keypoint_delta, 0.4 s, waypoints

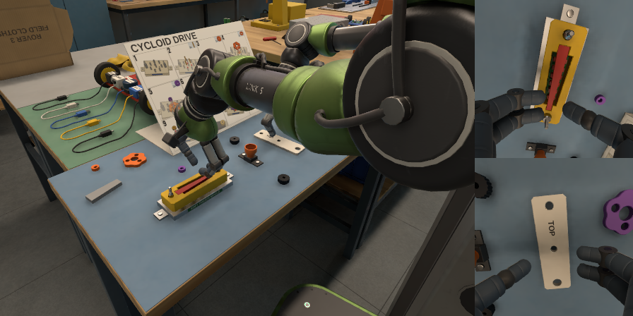R 117 408 730, 0 100 2, 67 -1 74, 52, tips 0 -35 132, 12 34 133, -12 34 133. L -81 383 521, -1 100 5, -79 -4 61, 19, tips 0 18 129, 12 -18 130, -12 -18 131. Base. Camera 449, 0 56 83, 100 0 0

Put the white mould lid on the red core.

R499503500500502496506500503t500500500i500500500m500500500 L486487468452488502476496564t500500500i500499500m500500499 B500500500
